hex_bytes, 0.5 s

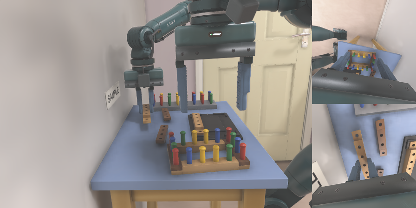R -45 211 657, -1 100 0, 100 1 6, 21. L 84 110 351, 0 100 0, -100 0 7, 80. Base. Camera 1001, -2 29 96, 100 7 0

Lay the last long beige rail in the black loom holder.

65ECE17D17F38078C5FFF800800800800800800456800800800
